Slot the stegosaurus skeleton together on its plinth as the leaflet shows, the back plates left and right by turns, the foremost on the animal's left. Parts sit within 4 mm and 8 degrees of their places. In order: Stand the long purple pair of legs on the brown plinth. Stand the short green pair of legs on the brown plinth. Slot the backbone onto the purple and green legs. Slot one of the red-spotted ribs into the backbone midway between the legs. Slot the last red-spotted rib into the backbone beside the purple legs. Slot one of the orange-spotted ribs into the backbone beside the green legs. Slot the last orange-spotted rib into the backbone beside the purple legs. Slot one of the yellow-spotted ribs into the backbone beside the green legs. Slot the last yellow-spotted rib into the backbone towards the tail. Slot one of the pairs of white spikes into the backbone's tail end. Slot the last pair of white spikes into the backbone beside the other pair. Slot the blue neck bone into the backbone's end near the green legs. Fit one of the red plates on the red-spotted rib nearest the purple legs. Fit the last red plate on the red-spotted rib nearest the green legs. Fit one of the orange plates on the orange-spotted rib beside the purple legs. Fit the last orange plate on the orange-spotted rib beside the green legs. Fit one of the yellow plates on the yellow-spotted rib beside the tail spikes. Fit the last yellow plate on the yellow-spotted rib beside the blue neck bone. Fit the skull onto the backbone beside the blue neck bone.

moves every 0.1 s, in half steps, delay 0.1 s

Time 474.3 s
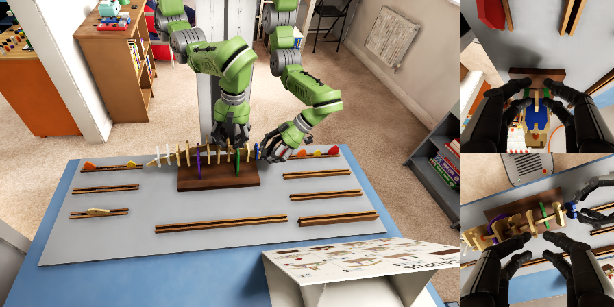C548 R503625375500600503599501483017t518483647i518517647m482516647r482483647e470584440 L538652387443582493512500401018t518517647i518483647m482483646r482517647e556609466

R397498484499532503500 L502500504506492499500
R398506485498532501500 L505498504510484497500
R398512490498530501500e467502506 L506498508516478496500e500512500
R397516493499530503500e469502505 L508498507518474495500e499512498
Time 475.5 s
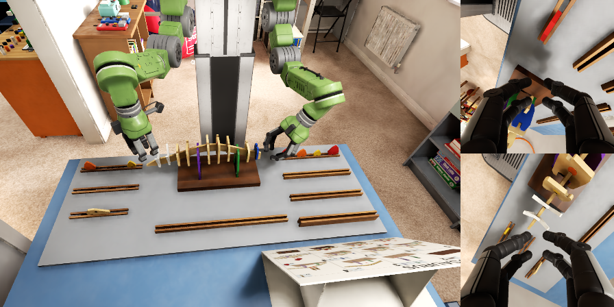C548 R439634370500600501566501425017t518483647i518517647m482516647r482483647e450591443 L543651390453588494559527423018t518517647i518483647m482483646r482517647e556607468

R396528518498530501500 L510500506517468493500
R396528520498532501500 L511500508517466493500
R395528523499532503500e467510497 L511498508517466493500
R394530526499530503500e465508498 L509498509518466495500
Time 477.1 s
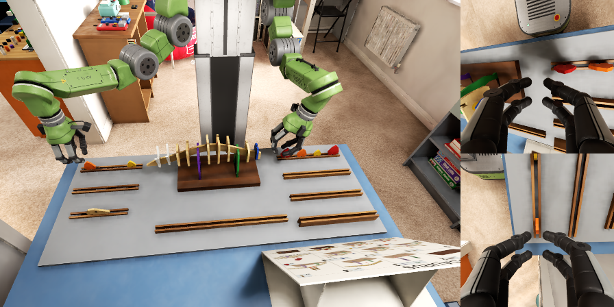C548 R379653382500600500511500401017t518483647i518517647m482516647r482483647e429600441 L550651394468595496595532497018t518517647i518483647m482483646r482517647e555601471

hold
hold
R504498503
hold
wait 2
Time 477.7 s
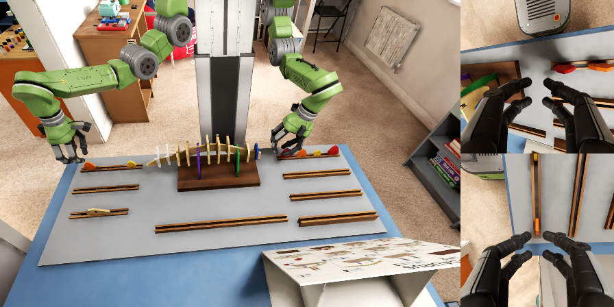C548 R380653382500600500511500401017t518483647i518517647m482516647r482483647e429600441 L550651394468595496595532497018t518517647i518483647m482483646r482517647e555601471

R501504502 L505498504504484498500
R499512503 L508496507509470495500
R499510503 L511494508511464494500
L511494508511464494500e498496501
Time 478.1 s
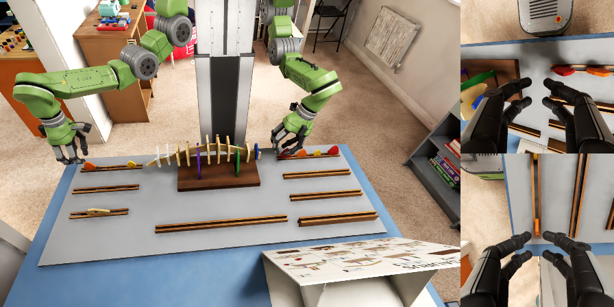C548 R380655382500600500511500401017t518483647i518517647m482516647r482483647e429600441 L551650394470595496595530508018t518517647i518483647m482483646r482517647e555601472

L512496510512464494500e499498503
L511494508511464494500
L511492508511464494500
L511494508511464494500
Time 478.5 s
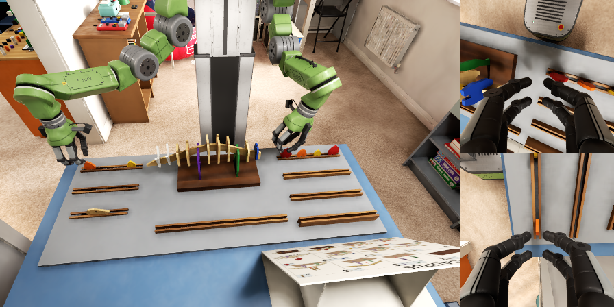C548 R379655382500600500511500401017t518483647i518517647m482516647r482483647e429600441 L553649395475597497591525534018t518517647i518483647m482483646r482517647e555599473

L511494508509466495500
L511494508508464494500
L512494510508464494500
L512494510508464494500e499496503
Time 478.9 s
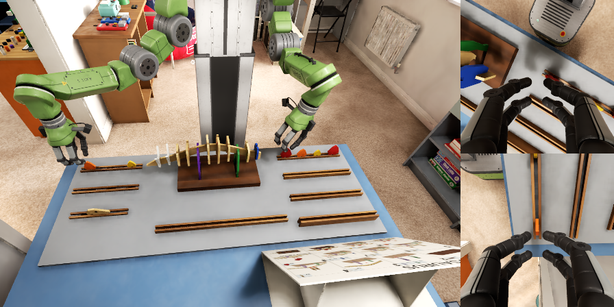C548 R379655382500600500511500401017t518483647i518517647m482516647r482483647e429600441 L555648397480598497580518558018t518517647i518483647m482483646r482517647e554597474

L511494508508464494500e499502503
L511494508506464495500e499502503
L511494508505464493500e499498503
L511496508505462493500e499500503
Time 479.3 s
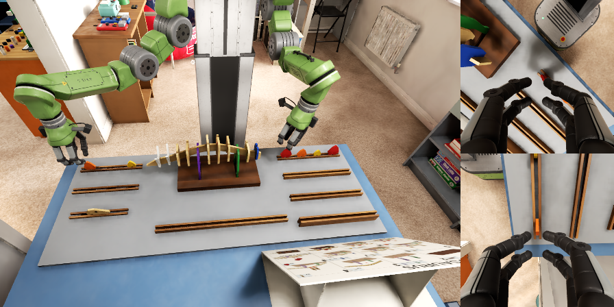C548 R379655382500600500511500401017t518483647i518517647m482516647r482483647e429601441 L557647398484599498562511577018t518517647i518483647m482483646r482517647e554597475

Re500498500 L511498508505462493500e498506501
L511498508505464493500e499502503
L511498508503464494500e499498503
L511502508503464494500e500498504
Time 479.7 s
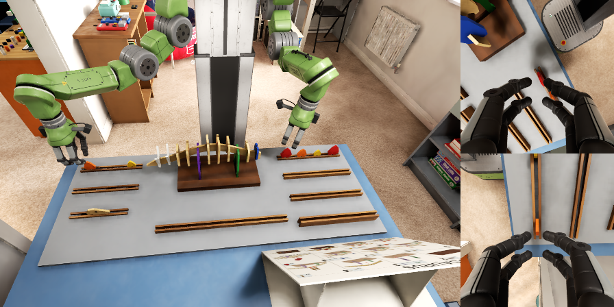C548 R379655382500600500511500401017t518483647i518517647m482516647r482483647e429600441 L559647399490600499540505591018t518517647i518483647m482483646r482517647e554597475

L512506510503462494500e499502503
L512506510503462494500e499508503
Re499502498 L511508508503464494500e499510503
L511512508501466493500
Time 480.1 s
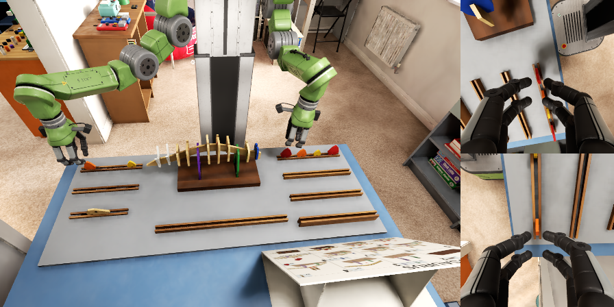C548 R379655382500600500511500401017t518483647i518517647m482516647r482483647e429600441 L561648401495600499514501599018t518517647i518483647m482483646r482517647e554598477

L510516506502472495500
L508520507500476496500
L505516504501484497500
L502514504499492498500
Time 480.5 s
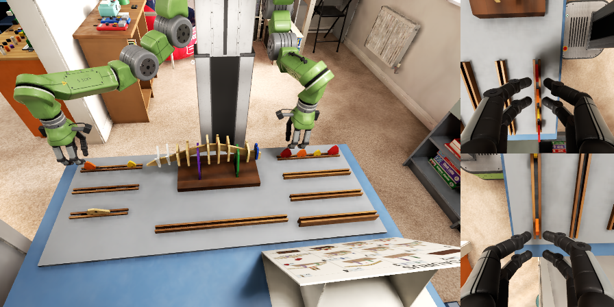C548 R379655382500600500511500401017t518483647i518517647m482516647r482483647e429600441 L563651402499600500493500600018t518517647i518483647m482483646r482517647e553599478

L503508501
hold
L501500502500500500500
hold
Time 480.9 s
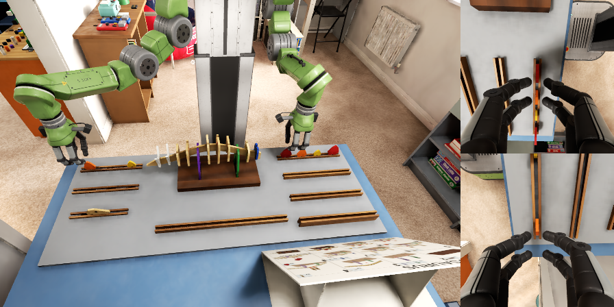C548 R379655382500600500511500401017t518483647i518517647m482516647r482483647e429600441 L564653402500600500489500599018t518517647i518483647m482483646r482517647e553600478

hold
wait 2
L504508503
L504520503
L503530501
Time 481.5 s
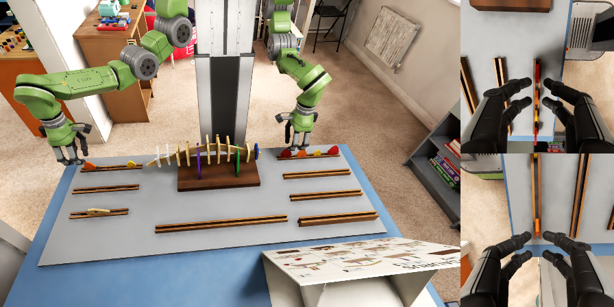C548 R379655382500600500511500401017t518483647i518517647m482516647r482483647e429600441 L564654402500600500489500599018t518517647i518483647m482483646r482517647e553600478

L501530502t500497500i500503500m500502500r500497500
L501526502t500495500i500505500m500504500r500495500
L501516502t500495500i500505500m500504500r500495500
Lt500495500i500505500m500504500r500495500
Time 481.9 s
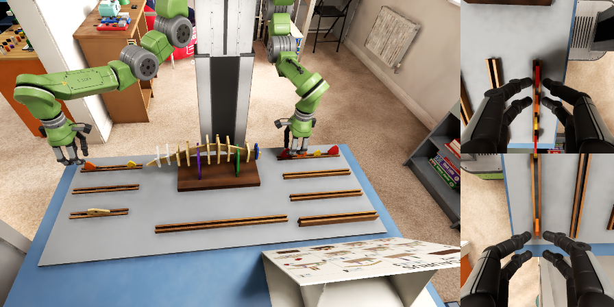C548 R379655382500600500511500401017t518483647i518517647m482516647r482483647e429600441 L564659402500600500489500599014t518515647i518485647m482485646r482515647e553602478

Lt500495500i500505500m500504500r500495500
Lt500495500i500505500m500504500r500495500
Lt500495500i500505500m500505500r500494500
Lt500500499i500500499m500505500
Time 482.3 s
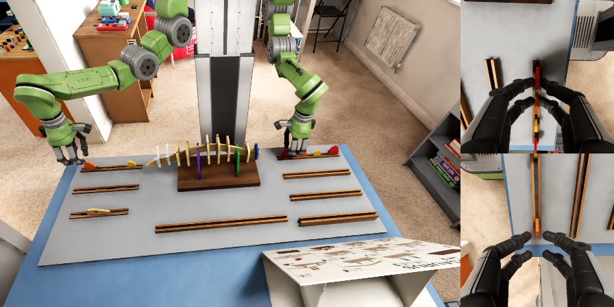C548 R379655382500600500511500401017t518483647i518517647m482516647r482483647e429600441 L564660402500600500489500599004t518509647i518490647m482489646r482509647e553603478

L501498502t500501499i500500499m500505500r500496500
L501486502t500493497i500510496m500506497r500493496
L500468500t500482492i500525488m500520488r500478487
L492450493t500473486i500536478m500532478r500466476
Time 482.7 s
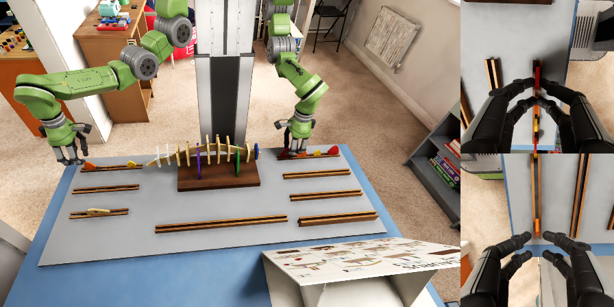C548 R379655382500600500511500401017t518483647i518517647m482516647r482483647e429600441 L564659402500600500489500599003t518509646i518490647m482493647r482506647e553602478

L477438482t500472483i500539473m500535475r500464473
L458428467r500465474e499472460
L440422454e496472444
L426418444e490472429
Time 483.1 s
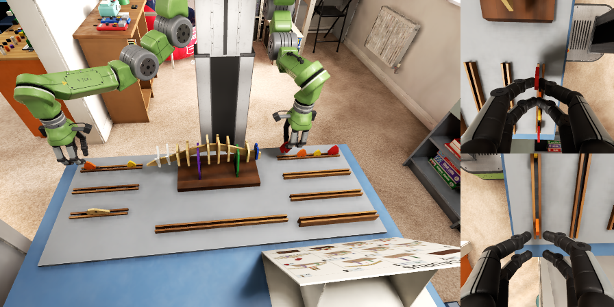C548 R379655382500600500511500401017t518483647i518517647m482516647r482483647e429600441 L557645397500600500489501599000t518506646i518491647m482494645r482504645e553596471

L417416439501498502500e483470419
Re500502500 L412418442e477458422
Re500504500 L411422449e472452429
L409430459
